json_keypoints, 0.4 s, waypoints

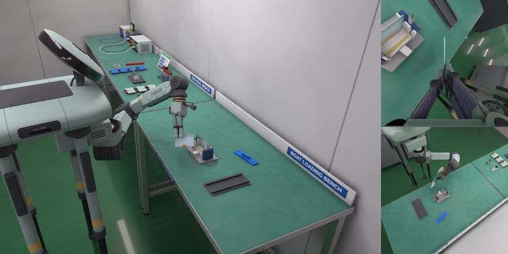R 552 -41 144, -29 -51 -81, -70 -47 54, 1. Base. Camera -41 -1114 870, 45 75 -49, 86 -51 1
{"arm": {"points": [586.2, 20.4, 241.8, 559.1, -35.8, 138.7, 544.4, -45.7, 150.2]}, "base": [0.0, 0.0, 0.000]}

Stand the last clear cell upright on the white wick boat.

{"arm": {"points": [642.8, -20.0, 283.1, 634.8, -35.5, 164.0, 615.3, -38.4, 167.3]}}
